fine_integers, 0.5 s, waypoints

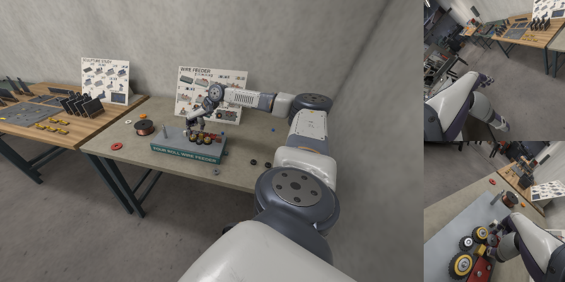R 509 -507 73, 1 3 -100, 91 42 2, 18, tips 15 24 124, 15 69 126, 6 45 63, -10 43 56, -22 42 51. L 515 367 574, 0 0 -100, -100 0 0, 96, tips 15 12 123, 21 -106 124, 4 -106 125, -13 -107 122, -28 -104 102. Base. Head -55 40. Camera 100 -69 507, 45 -63 -64, -81 -58 0
50914,-50653,7290,-16932,-26351,-384,1791,1537,2372,12416,1537,6865,12559,637,4461,6265,-1016,4264,5576,-2208,4200,5058,51473,36651,57419,22217,-22206,0,9600,1504,1200,12308,2109,-10566,12424,400,-10619,12530,-1254,-10691,12154,-2814,-10437,10222,0,0,0,-9512,6914

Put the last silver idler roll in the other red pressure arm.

50584,-50462,8481,-16700,-26495,-382,2231,1473,2116,12418,1538,7235,12568,638,4374,7354,-1008,4027,6178,-2083,3877,5935,51475,36646,57422,22217,-22206,0,9600,1504,1201,12308,2109,-10566,12424,401,-10619,12530,-1253,-10691,12154,-2814,-10437,10222,0,9,0,-9502,6905
